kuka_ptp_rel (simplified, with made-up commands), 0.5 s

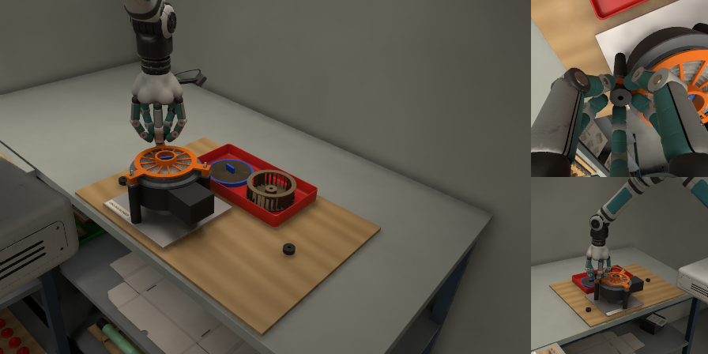R joints -23 46 93 0 41 -168, 592 223 153, 0 0 -100, -98 -17 0, 27, tips 0 -21 147, 21 -7 147, 13 18 147, -13 17 147, -21 -7 147. Torso joints 849. Base. Camera -59 -485 652, 71 46 -53, 58 -81 7

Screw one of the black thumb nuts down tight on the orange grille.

PTP_REL {A1 -0.06, A2 -0.03, A3 0.08, A4 -0.09, A5 0.03, A6 24.97}
GRIP(5.3)
SET_thumb({thumb_x 0.0, thumb_y 6.7, thumb_z -3.5})
SET_index({index_x -8.6, index_y 3.6, index_z -4.5})
SET_middle({middle_x -5.7, middle_y -6.8, middle_z -4.3})
SET_ring({ring_x 5.3, ring_y -7.9, ring_z -4.7})
SET_little({little_x 8.8, little_y 2.8, little_z -4.5})
